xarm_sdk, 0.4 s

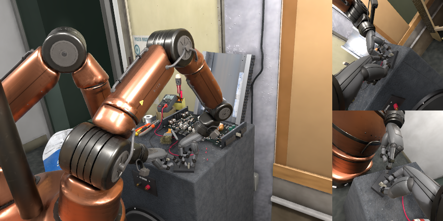R 401 -250 21, -20 -4 -98, -16 99 0, 3, tips 13 28 105, 13 50 105, 5 37 63, -8 34 56. L 339 -183 21, 21 -10 -97, -84 48 -23, 0, tips 28 -65 80, 24 -92 102, 4 -33 54, -9 -31 49. Camera -396 -509 579, 85 34 -39, 33 -94 -10
right.set_servo_cartesian([400.6, -249.7, 21.3, -179.8, -12.0, -170.9])
right.set_gripper_position(30)
right.move_thumb(12.6, 28.2, 104.5)
right.move_index(13.1, 50.5, 105.3)
right.move_middle(5.2, 36.7, 62.9)
right.move_ring(-8.3, 33.9, 55.9)
left.set_servo_cartesian([339.3, -182.9, 21.2, -166.4, 0.8, -119.6])
left.set_gripper_position(0)
left.move_thumb(27.8, -65.3, 79.8)
left.move_index(24.1, -91.8, 102.0)
left.move_middle(4.5, -33.3, 54.1)
left.move_ring(-8.6, -31.2, 48.9)

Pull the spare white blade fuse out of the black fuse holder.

right.set_servo_cartesian([400.5, -249.9, 19.9, -179.8, -12.0, -170.9])
right.set_gripper_position(47)
right.move_thumb(12.4, 26.3, 105.2)
right.move_index(12.6, 50.9, 105.3)
right.move_middle(5.1, 36.6, 62.7)
right.move_ring(-8.7, 33.9, 55.7)
left.set_servo_cartesian([347.7, -188.7, 8.1, -166.4, 0.7, -119.6])
left.move_thumb(28.3, -65.3, 79.2)
left.move_index(23.9, -91.3, 102.6)
left.move_middle(4.5, -33.4, 54.0)
left.move_ring(-8.7, -31.2, 48.8)
